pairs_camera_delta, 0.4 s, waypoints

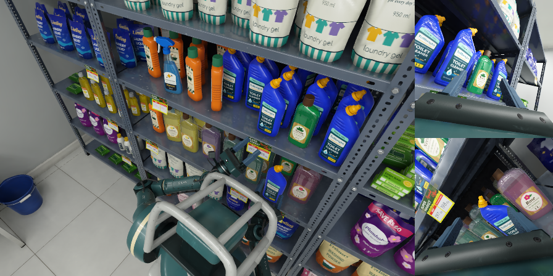R 276 223 1089, 47 -67 58, 73 66 16, 100. L 168 32 958, 76 -64 -12, 32 53 -78, 74. Base. Camera 1168, -1 -70 -71

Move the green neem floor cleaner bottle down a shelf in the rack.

R: position x=+1 y=+0 z=+0 rotation rx=+0.1 ry=+0.0 rz=+0.0 | L: position x=+66 y=-37 z=-51 rotation rx=-3.7 ry=-25.3 rz=+2.1
